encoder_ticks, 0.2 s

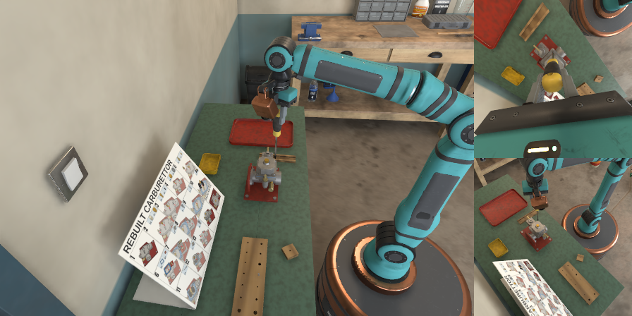R joints -4 -6 87 0 99 -70, 575 34 301, 0 0 -100, -96 28 0, 31. Camera 338 846 871, 33 -67 -66, -91 -41 -4
2004,1975,3043,2048,3173,1254,31

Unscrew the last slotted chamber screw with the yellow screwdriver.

1998,1987,2998,2048,3206,1391,22
